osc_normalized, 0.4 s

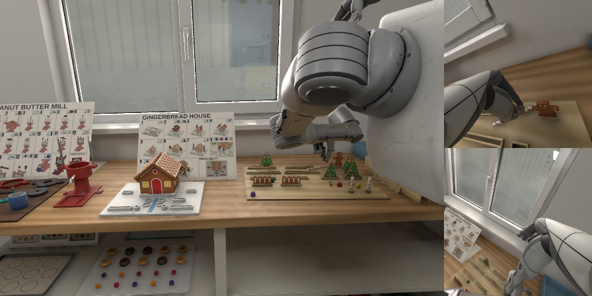R 539 -56 1395, 17 28 -94, 98 4 19, 104, tips 9 -10 133, 25 112 135, 7 113 135, -11 113 131. L 719 -152 901, 3 -16 -99, -96 -28 1, 0, tips 18 -44 133, 18 -57 134, 7 -47 72, -11 -45 64. Base. Camera -309 477 1281, 95 -15 -27, -16 -99 -2

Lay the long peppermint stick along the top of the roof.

[0.000, 0.000, 0.000, 0.000, 0.000, 0.000, -1.00, 0.000, 0.000, 0.000, 0.000, 0.000, 0.000, 0.000, 0.000, 0.000, 0.000, 0.000, 0.000, -0.037, 0.138, 0.038, 0.225, 0.048, 0.001, 1.00, -0.006, 0.056, 0.013, -0.012, -0.055, 0.018, 0.000, 0.006, 0.056, 0.000, 0.012, 0.044, 0.000, 0.000, 0.000]
